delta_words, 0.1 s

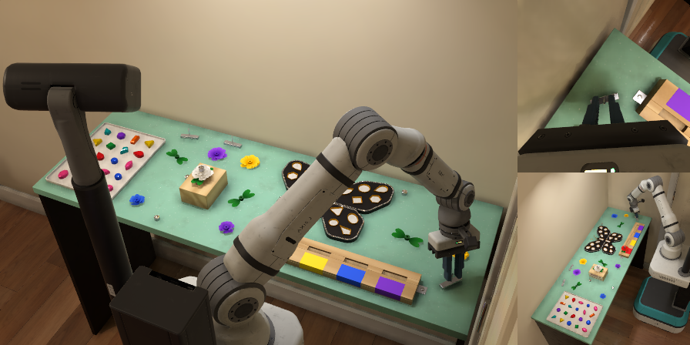R 408 1231 994, 6 97 -25, -97 0 -26, 17. Base. Camera 1267, -4 66 75, 100 5 0

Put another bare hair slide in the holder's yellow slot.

R right 0 tipaway 0 close 17 B500500500
